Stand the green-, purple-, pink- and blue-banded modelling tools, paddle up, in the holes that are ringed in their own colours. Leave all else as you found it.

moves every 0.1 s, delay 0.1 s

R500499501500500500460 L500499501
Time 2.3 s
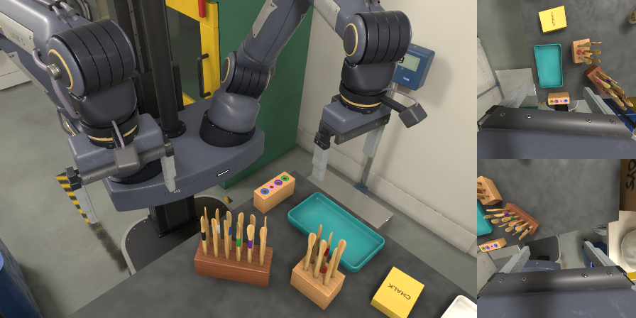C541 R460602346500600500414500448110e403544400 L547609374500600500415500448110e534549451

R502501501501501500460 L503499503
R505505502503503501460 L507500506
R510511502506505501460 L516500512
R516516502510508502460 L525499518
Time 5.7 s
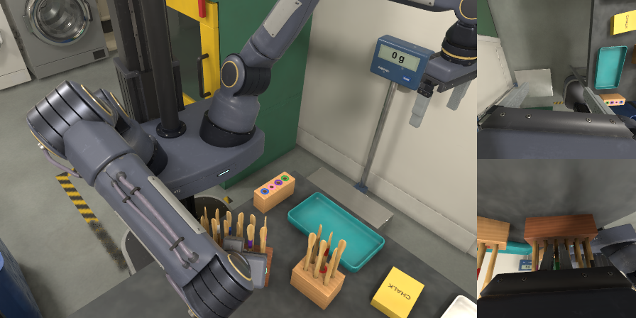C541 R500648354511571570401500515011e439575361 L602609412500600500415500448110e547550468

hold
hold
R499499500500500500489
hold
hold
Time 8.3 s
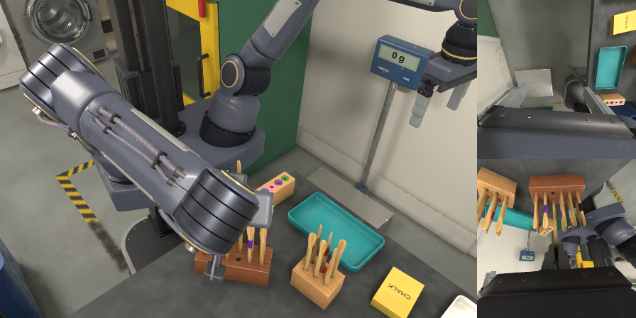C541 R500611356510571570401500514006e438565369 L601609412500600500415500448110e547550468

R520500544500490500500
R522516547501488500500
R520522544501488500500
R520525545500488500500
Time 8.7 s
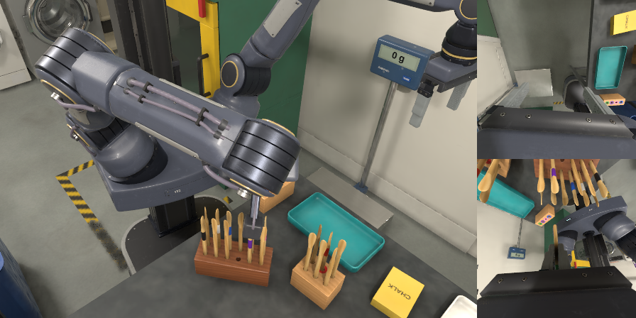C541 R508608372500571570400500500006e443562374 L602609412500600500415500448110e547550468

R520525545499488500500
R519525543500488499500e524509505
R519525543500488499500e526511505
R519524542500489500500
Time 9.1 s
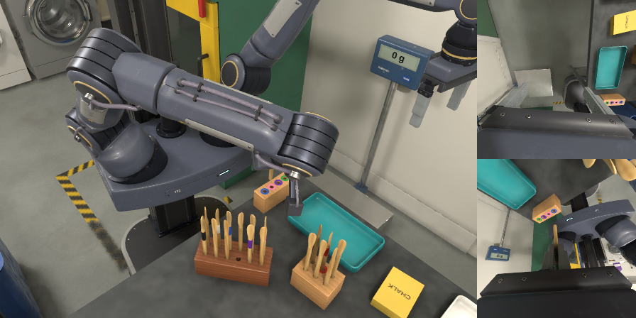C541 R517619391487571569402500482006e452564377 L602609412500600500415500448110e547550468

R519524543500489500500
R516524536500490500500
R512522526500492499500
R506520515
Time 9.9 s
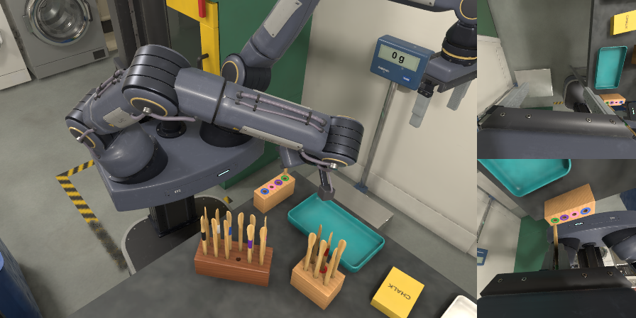C541 R527636411474571566407500464006e468571382 L602609412500600500415500448110e547550468

R498499500
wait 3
R498500500
hold
hold
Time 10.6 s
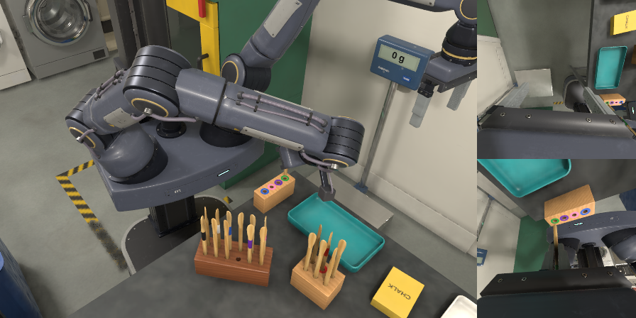C541 R527636411474571566407500463006e468572382 L602609412500600500415500448110e547550468

hold
R499500500
R499502499
R499504498
R499505499
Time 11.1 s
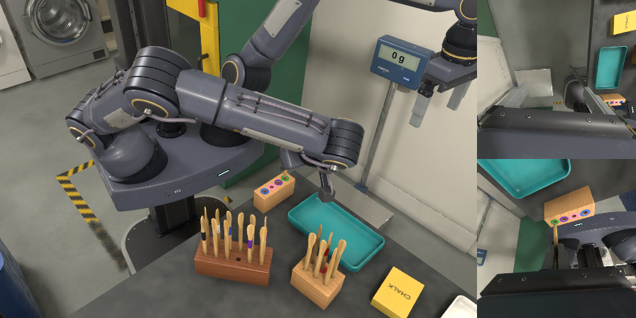C541 R527637410474571566407500463006e468572382 L602609412500600500415500448110e547550468

R498506500
R498506501
R499504500
hold
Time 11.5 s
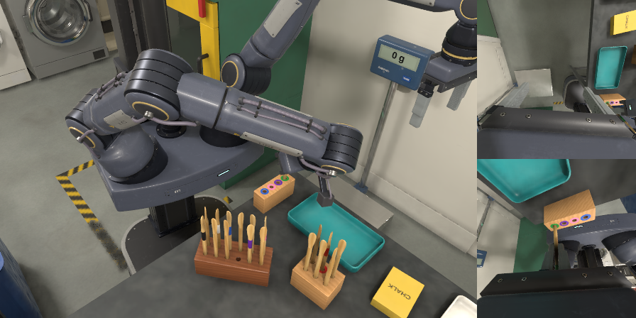C541 R527639410474571566407500463006e468573381 L602609412500600500415500448110e547550468

R499500500
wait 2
R499503501
R499508501
R498514500
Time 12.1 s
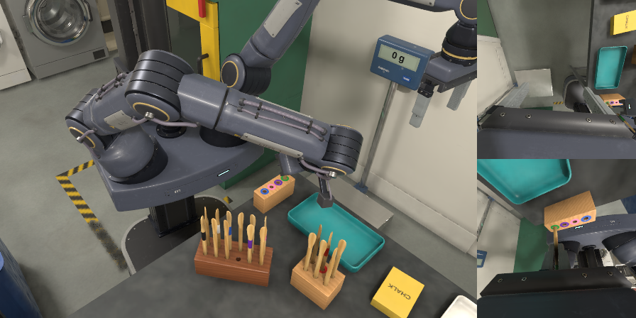C541 R527640410474571566407500463006e468573381 L602609412500600500415500448110e547550468

R498516500
R499515500
R499511501500500500510
R499507500499500500506
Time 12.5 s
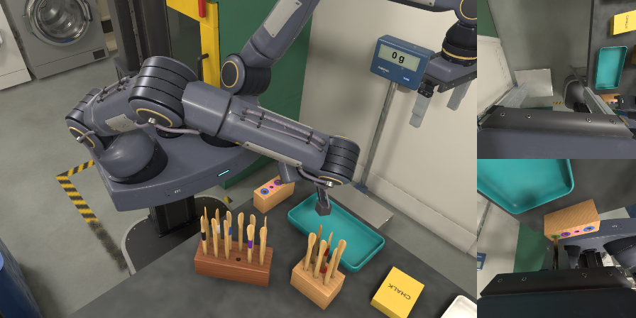C541 R527646410474571566407500463006e470575380 L602609412500600500415500448110e547550468

hold
hold
hold
hold
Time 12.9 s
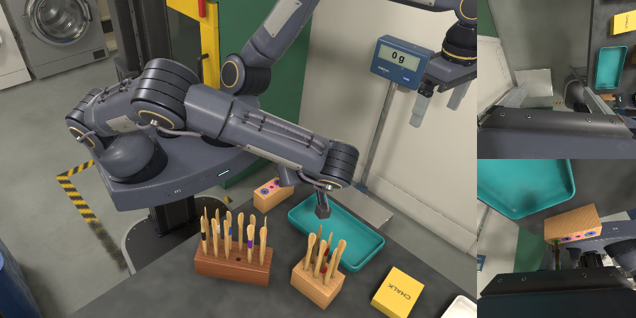C541 R527648410474571565407499463012e470576380 L602609412500600500415500448110e547550468

hold
hold
hold
hold
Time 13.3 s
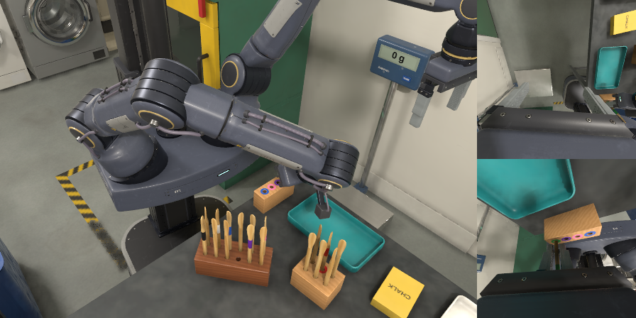C541 R527648410474571565407499463012e470576380 L602609412500600500415500448110e547550468

hold
hold
hold
R500495497
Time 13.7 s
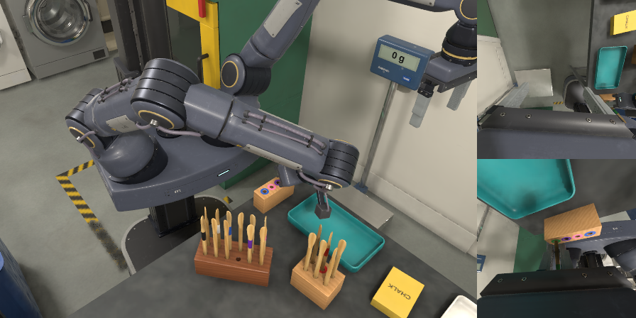C541 R527648410474571565407499463012e470576380 L602609412500600500415500448110e547550468

R501491493
R504485487
R506480482
R506476478500501500500
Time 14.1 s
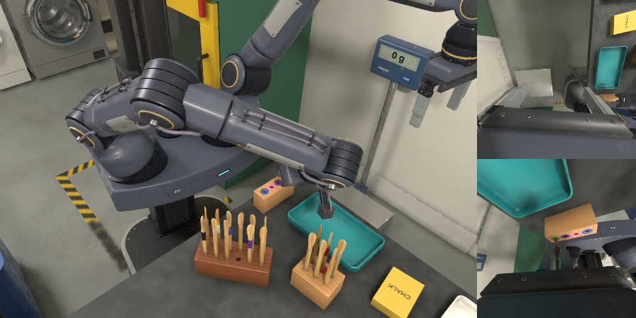C541 R528645407474571565407499463012e470576380 L602609412500600500415500448110e547550468

R503475475500502500503
R494475469499506499500
R483477465497510499500
R476477461496513499496
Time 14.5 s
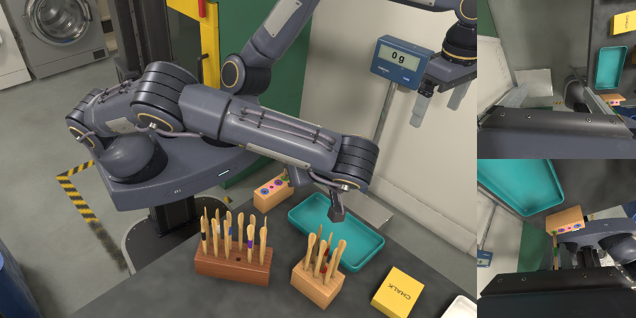C541 R529635396477572566406499467015e469576379 L602609412500600500415500448110e547550468

R475477458496514499500
R475476456496515499500
R475476457496514499500
R474476455496514500500
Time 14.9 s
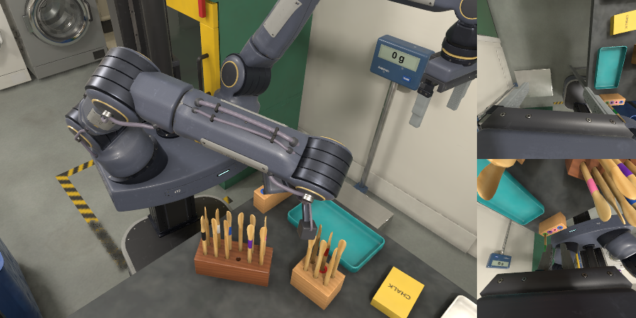C541 R520626379491575565401499486015e455568375 L602609412500600500415500448110e547550468

R475477455496514500500
R475479453496515500500
R477485455496514500500
R479500458496513500500
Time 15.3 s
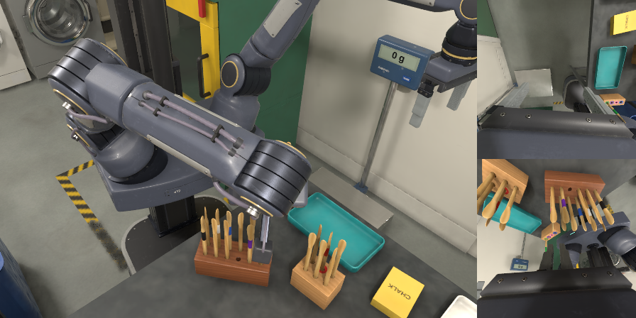C541 R510616360504579561400500507011e445565372 L602609412500600500415500448110e547550468

R484517467497510500500
R491534481498506500500
R497544494499503501500
R499543501
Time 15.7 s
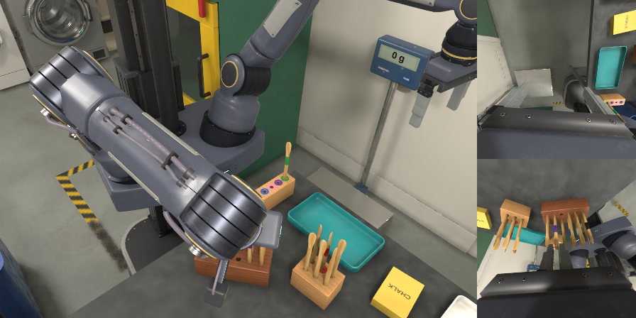C541 R503622346513581556402500522011e440567368 L601609412500600500415500448110e547550468

R499535502499501500500
R499524503
R500515503
R500506502
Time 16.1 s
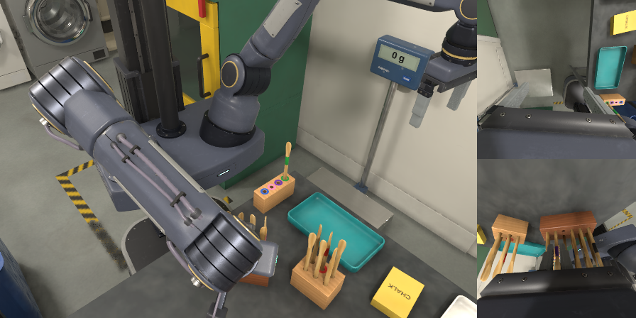C541 R503637347513582556403500523011e440569366 L602609412500600500415500448110e547550468

hold
R499499501
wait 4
R500499501
hold
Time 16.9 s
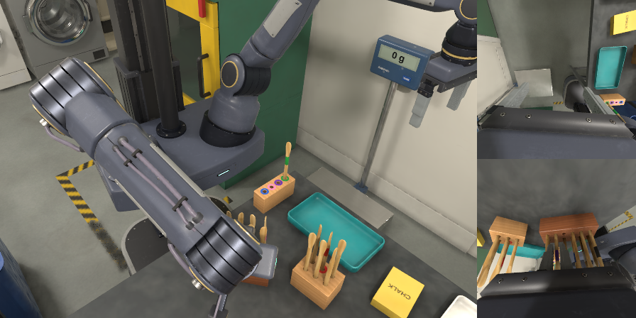C541 R503639347513582556403500523011e440569366 L602609412500600500415500448110e547550468

hold
hold
R500502501
R500505503
R501508505e499503497
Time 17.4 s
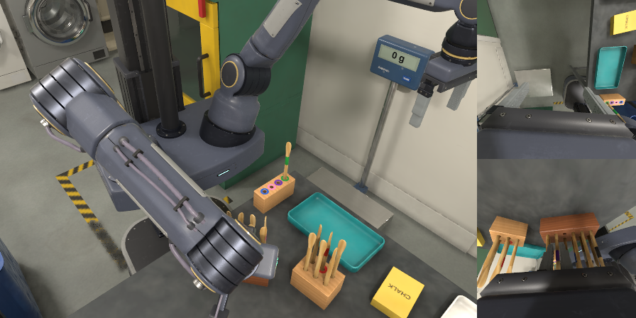C541 R504640347513582556403500523011e441569366 L602609412500600500415500448110e547550468

R501509508
R501513510
R501515511
R501514510
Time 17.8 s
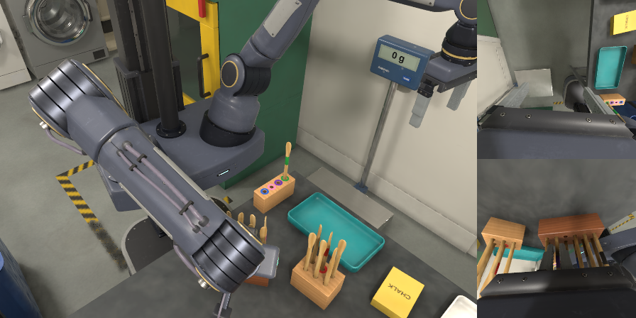C541 R505644351513582556403500523011e440569366 L602609412500600500415500448110e547550468

R501511509
R500506505
hold
hold
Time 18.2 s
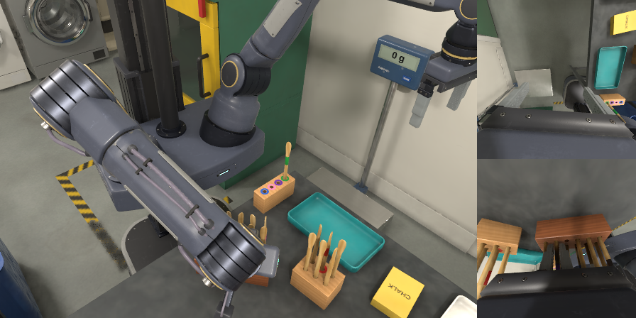C541 R505648353513582556403500523011e441570366 L602609412500600500415500448110e547550468

R499499501500500500489
hold
hold
hold
hold
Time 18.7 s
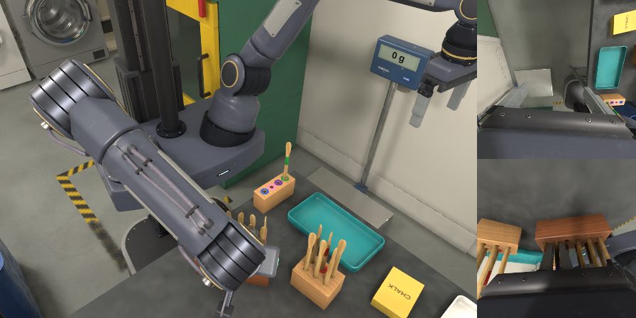C541 R505648353513582556403500523008e441570366 L602609412500600500415500448110e547550468

hold
R499497500
R499491500
R500482500
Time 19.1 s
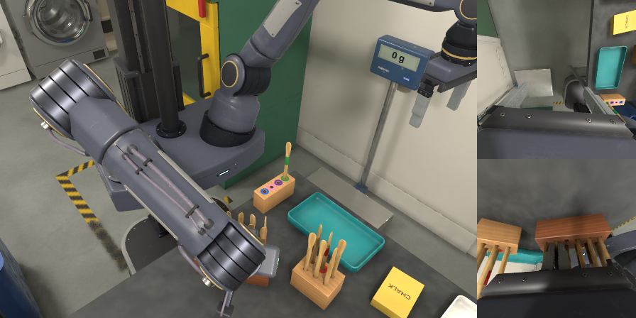C541 R505648353513582556403500523006e441570366 L602609412500600500415500448110e547550468

R500474501
R499473501
R499478501
R499486501
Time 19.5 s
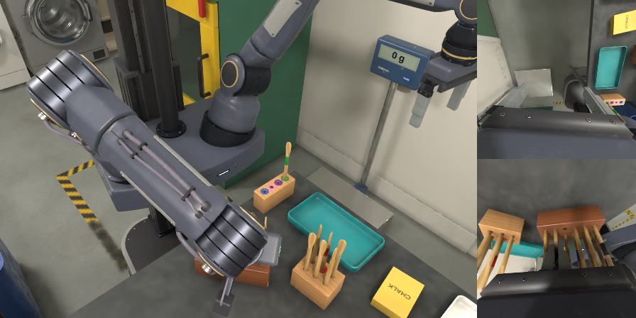C541 R505639353513582555403500523006e439567368 L602609412500600500415500448110e547550468

hold
hold
hold
hold
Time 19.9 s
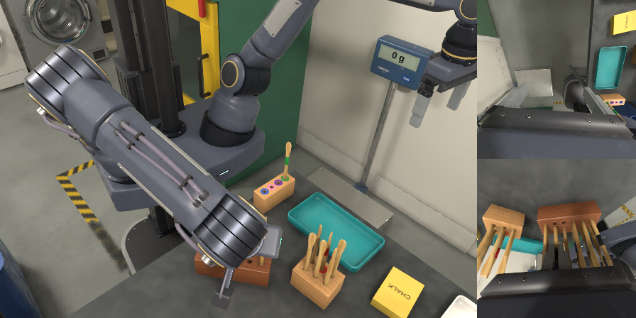C541 R505636353513582556403500523006e439566369 L602609412500600500415500448110e547550468

R499499500
hold
hold
hold
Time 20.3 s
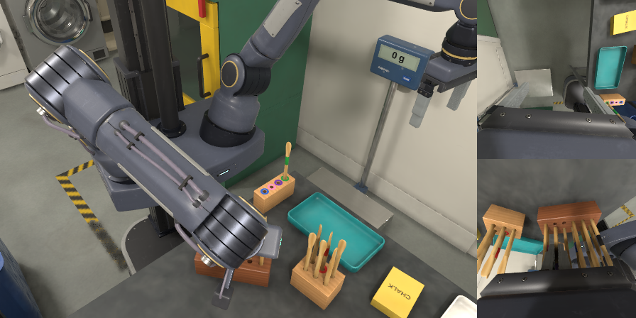C541 R505636353513582556403500523006e439566369 L602609412500600500415500448110e547550468

hold
hold
hold
hold
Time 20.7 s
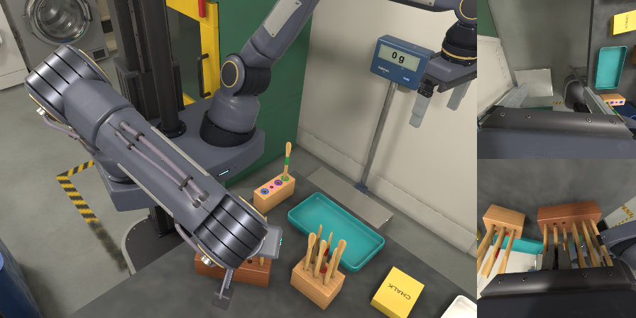C541 R505636353513582556403500523006e439566369 L602609412500600500415500448110e547550468

R497498496
R494496490
R493493481500501500500
R498491475
R517491475500502500500
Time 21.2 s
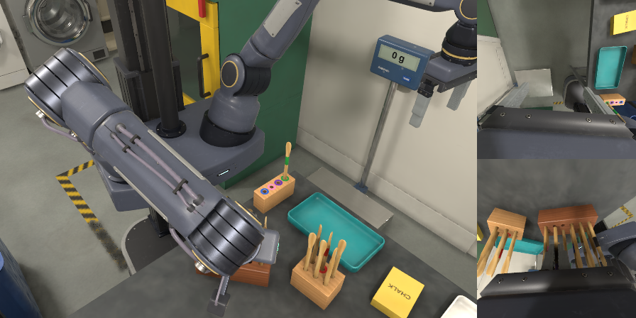C541 R504634349514582555403500524006e439567368 L602609412500600500415500448110e547550468

R536492481500503500500
R544494501500503500500
R539494522500503500500
R527495542499504499500
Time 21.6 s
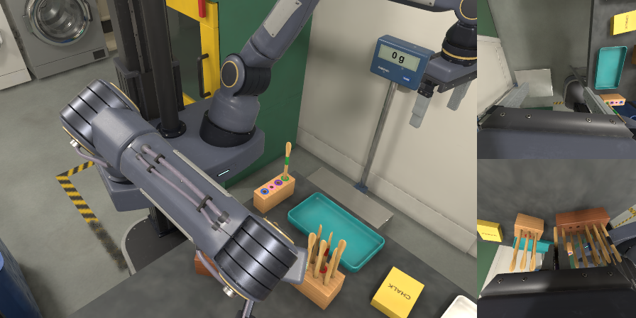C541 R515631342515582555404499527007e451577365 L602609412500600500415500448110e547550468

R517496553499504499500
R510496557500504499500
R510496560500503500500
R510496559500503500500
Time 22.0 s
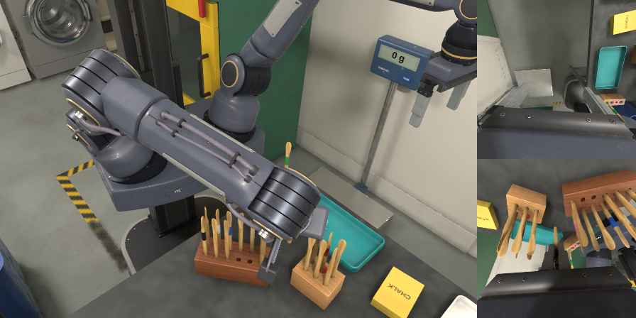C541 R525630361518582554405500532007e449567372 L601609412500600500415500448110e547550468

R510497559500503500500
R509497558500503500500
R508497558500503500500
R500499555501503499500
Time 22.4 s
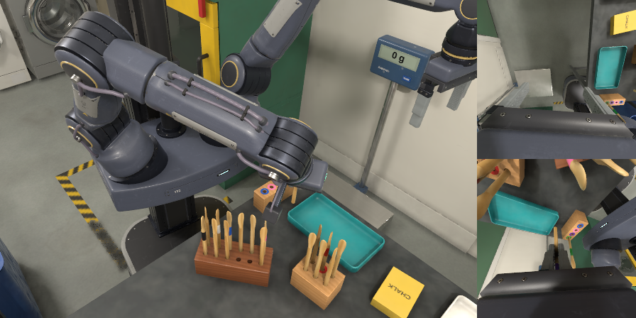C541 R529629385520582553407500536007e447558382 L602609412500600500415500448110e547550468

R491503548501503499500
R482509533
R480514519
R485515508
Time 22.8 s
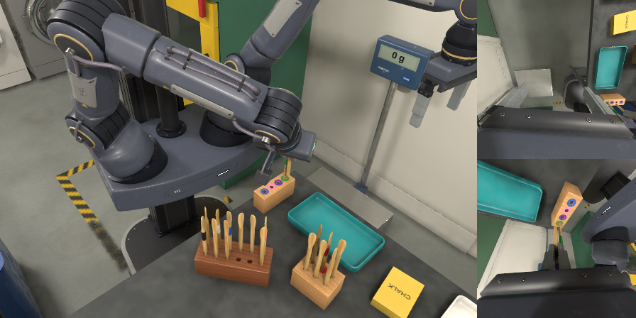C541 R527631405523582552408500540007e443551388 L602609412500600500415500448110e547550468

R493513503
R498508501
hold
hold
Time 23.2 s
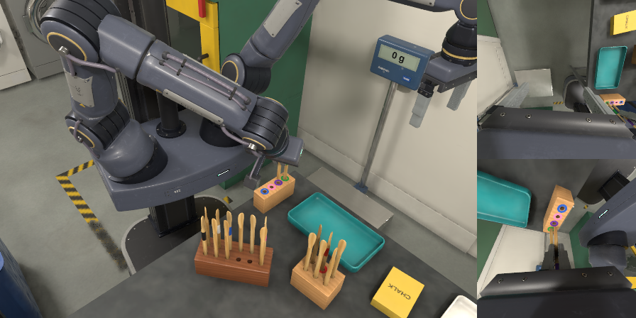C541 R523636407523582553408500540007e442551388 L602609412500600500415500448110e547550468

hold
R499500499
R499502498
R499503497
R499502498
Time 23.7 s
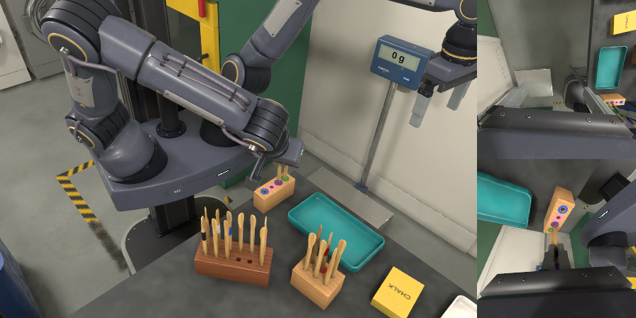C541 R524637407523582553408500540007e442552388 L602609412500600500415500448110e547550468

R499502500
R498503501
R498504501
R499505500
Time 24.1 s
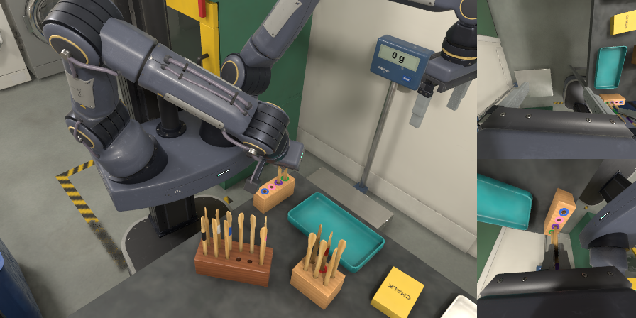C541 R523638406523582553408500540007e442552387 L602609412500600500415500448110e547550468

R499504500
Re500502496
hold
hold
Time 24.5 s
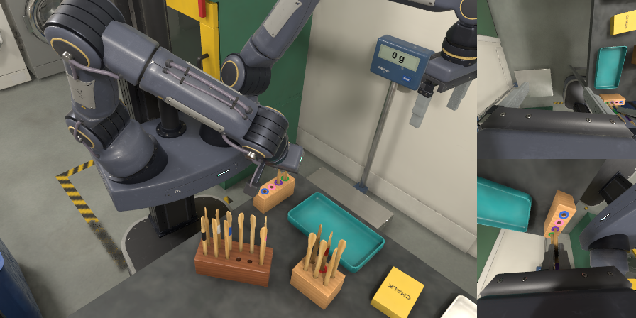C541 R523640406523582553408500540007e443553386 L602609412500600500415500448110e547550468

hold
hold
R499504500
R499509500
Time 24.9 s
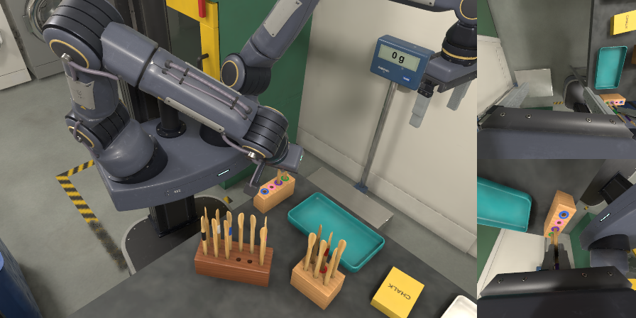C541 R523640406523582553408500540007e443553386 L602609412500600500415500448110e547550468

R499514500
R499516500
R498515500
R498511500499500500510
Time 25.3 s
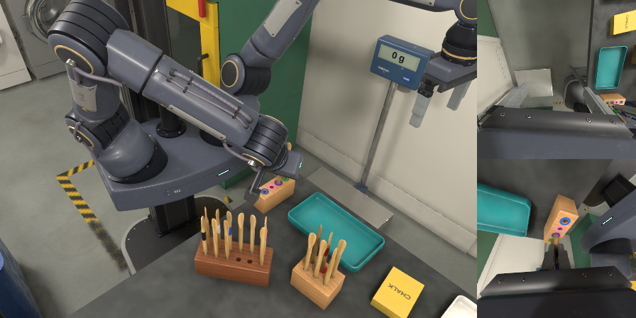C541 R524645406523582553408500540007e445555384 L602609412500600500415500448110e547550468

R499506501499500500506
R499501501
hold
hold
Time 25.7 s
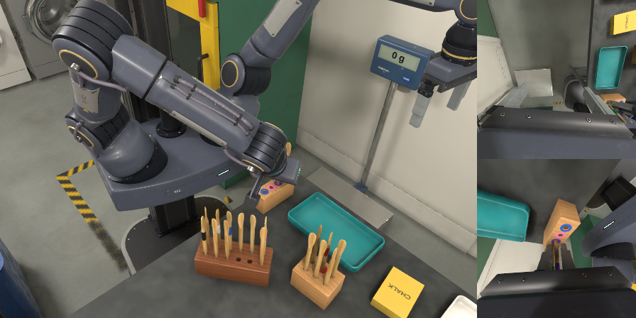C541 R523648406523582552408500540017e446555384 L602609412500600500415500448110e547550468

hold
hold
hold
hold
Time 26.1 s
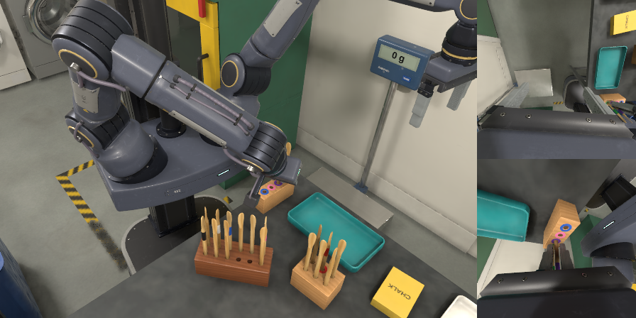C541 R523648406523582552408500540013e446555384 L602609412500600500415500448110e547550468

hold
hold
hold
hold
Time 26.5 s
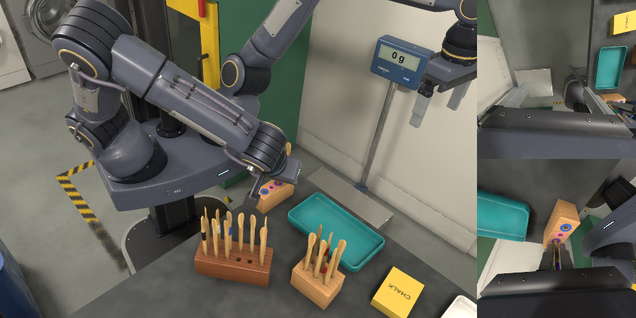C541 R523648406523582552408500540013e446555384 L602609412500600500415500448110e547550468

hold
hold
hold
hold
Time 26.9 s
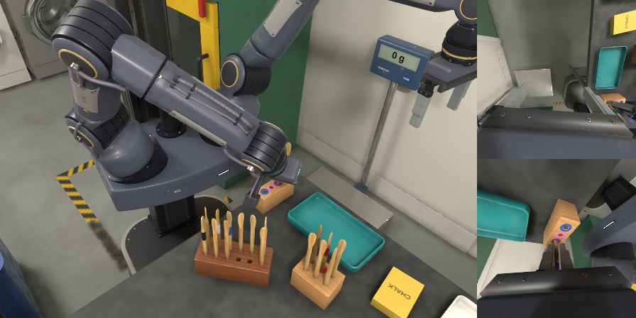C541 R523648406523582552408500540013e446555384 L602609412500600500415500448110e547550468

R498494497
R496488493
R493480487
R490475482497500501503
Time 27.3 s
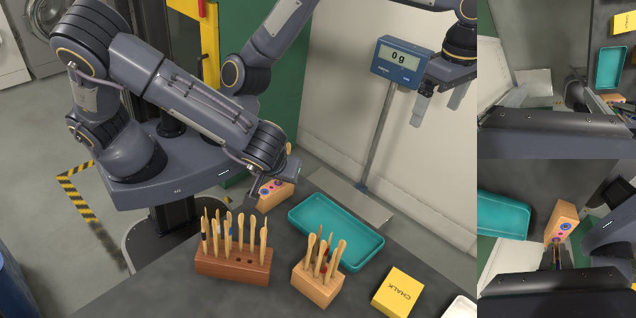C541 R523646405523582552408500540013e444555384 L602609412500600500415500448110e547550468

R487480477488497503500
R486489475479493505500
R484494472472491507495
R482494469468490508500
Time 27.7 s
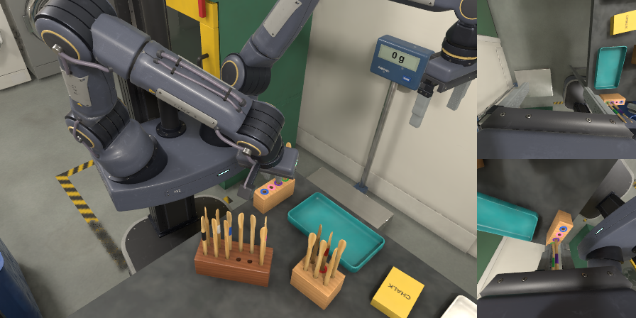C541 R518638396518590540407502536016e440550389 L602609412500600500415500448110e547550468

R482493468467490508500
R482493468467490509500
R483492467466490509500
R486492467466489508500
